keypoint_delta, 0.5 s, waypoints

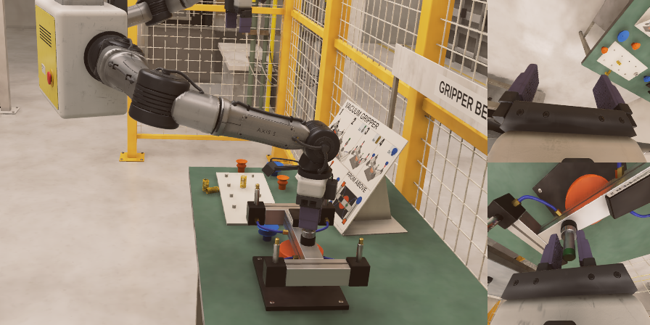R 173 563 1223, 0 100 0, 26 0 97, 27. L -2 312 2215, 0 100 0, 45 0 -89, 94. Camera 740, 2 34 94, 100 -6 0

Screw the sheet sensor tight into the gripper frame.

R500500500507500526492500474 L500500500
